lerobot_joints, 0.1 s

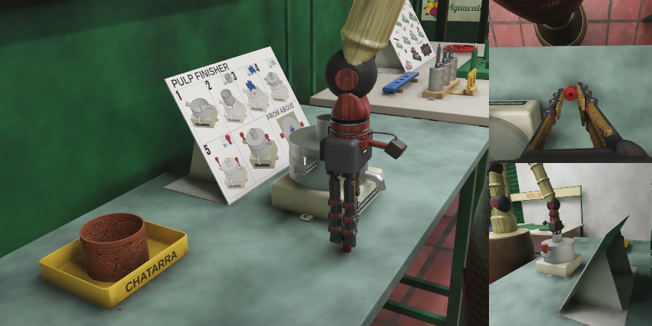R joints 3 -1 47 114 0 20 12, 400 -19 44, 0 0 -100, 26 97 0, 27. Torso joints 268. Base. Camera 311 825 510, 29 -88 -37, -96 -29 -5
{"j1.pos": 3.0, "j2.pos": -0.8, "j3.pos": 46.9, "j4.pos": 114.0, "j5.pos": -0.4, "j6.pos": 19.8, "j7.pos": 12.4, "grip.pos": 20, "t1.pos": 267.5, "forward.pos": 0.0, "left.pos": 0.0, "turn_left.pos": 0.0}

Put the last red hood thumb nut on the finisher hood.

{"j1.pos": 3.0, "j2.pos": -1.3, "j3.pos": 46.7, "j4.pos": 114.3, "j5.pos": -0.4, "j6.pos": 20.0, "j7.pos": 12.5, "grip.pos": 15, "t1.pos": 267.5, "forward.pos": 0.1, "left.pos": 0.1, "turn_left.pos": 0.0}
